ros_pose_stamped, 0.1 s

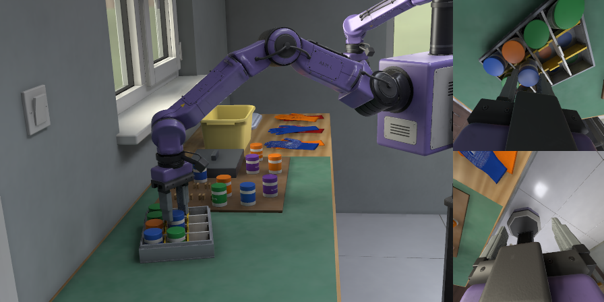R 513 -151 241, 0 0 -100, 0 -100 0, 94. L 226 770 88, 0 -1 -100, 25 -97 1, 42. Base. Camera -914 1364 604, 80 -53 -28, -56 -83 -5
right_pose: {position: {x: 0.5127, y: -0.1508, z: 0.2410}, orientation: {x: 1.000, y: 0.000, z: 0.000, w: 0.000}}
right_gripper: {position: 0.0940}
left_pose: {position: {x: 0.2258, y: 0.7696, z: 0.0878}, orientation: {x: 0.992, y: 0.126, z: 0.002, w: 0.004}}
left_gripper: {position: 0.0420}
base: {forward: 0.0000, left: 0.0000, turn_left: 0.000}

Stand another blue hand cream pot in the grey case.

right_pose: {position: {x: 0.5127, y: -0.1515, z: 0.2409}, orientation: {x: 1.000, y: 0.000, z: 0.000, w: 0.000}}
left_pose: {position: {x: 0.2250, y: 0.7693, z: 0.0675}, orientation: {x: 0.992, y: 0.126, z: 0.002, w: 0.004}}
left_gripper: {position: 0.0520}
base: {forward: -0.0001, left: 0.0000, turn_left: 0.000}
